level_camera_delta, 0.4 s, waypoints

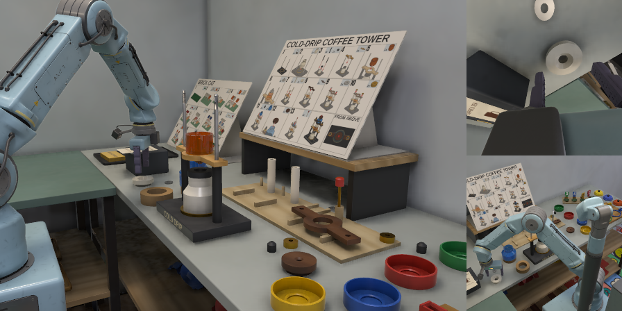R -264 289 1220, 0 100 0, -7 0 -100, 67. Camera 1146, 0 21 98, 100 0 0

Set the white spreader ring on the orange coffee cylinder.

R499536496500501501500
